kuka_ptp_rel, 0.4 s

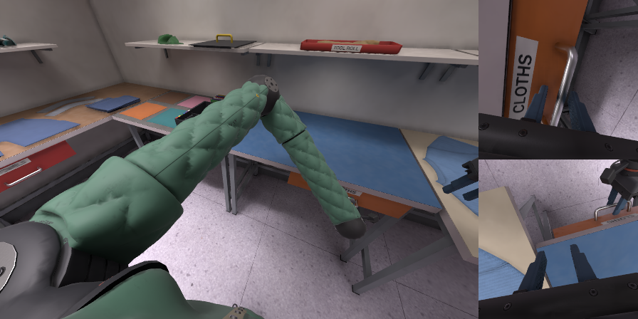R joints 93 77 -88 119 91 -83 -136, 662 -436 882, 16 12 -98, 2 99 12, 39. L joints 98 -4 -130 108 27 -84 45, 696 -200 661, 87 -5 -49, -49 0 -87, 34. Torso joints 495. Base. Camera 139 28 1263, 69 31 -65, 41 -91 -1

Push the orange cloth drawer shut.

R: PTP_REL {A1 0.12, A2 -0.02, A3 0.08, A4 -0.02, A5 0.11, A6 -0.16, A7 0.01}
L: PTP_REL {A1 1.68, A2 0.05, A3 1.70, A4 5.96, A5 2.03, A6 -4.54, A7 1.28}
L: GRIP(36.8)
SET_torso({t1 -1.8})
